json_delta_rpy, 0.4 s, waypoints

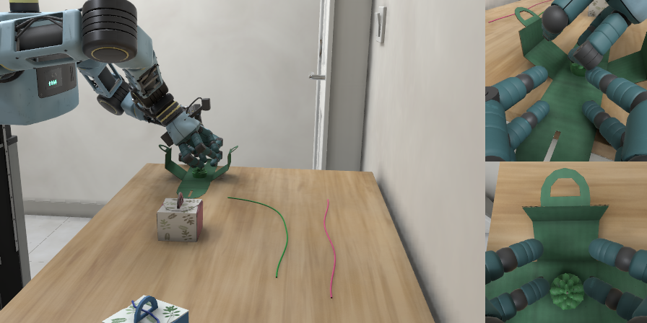R 469 11 886, 65 3 -76, 4 -100 0, 33, tips 18 -24 109, 19 25 109, -19 22 108, -19 -22 108. L 432 90 877, 35 -91 -21, -93 -36 0, 32, tips 19 24 131, 19 -24 131, -19 -24 130, -19 24 131. Base. Camera 679 -1194 1237, -11 96 -27, 99 12 1

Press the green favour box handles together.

{"right": {"position": {"x": 0.0, "y": -2.4, "z": 32.7}, "thumb": {"thumb_x": 0.0, "thumb_y": 0.2, "thumb_z": -0.1}, "index": {"index_x": 0.0, "index_y": 0.1, "index_z": -0.4}, "middle": {"middle_x": 0.0, "middle_y": 1.8, "middle_z": 0.8}, "ring": {"ring_x": 0.0, "ring_y": -1.9, "ring_z": 0.6}}, "left": {"position": {"x": 0.0, "y": 0.0, "z": -2.6}, "rotation": {"roll": 0.1, "pitch": 0.2, "yaw": 0.1}, "index": {"index_x": 0.0, "index_y": -0.1, "index_z": -0.1}, "middle": {"middle_x": 0.0, "middle_y": 1.0, "middle_z": 1.0}, "ring": {"ring_x": 0.0, "ring_y": 0.2, "ring_z": 0.6}}, "base": {"forward": -0.1, "left": 0.1, "turn_left": 0.0}}
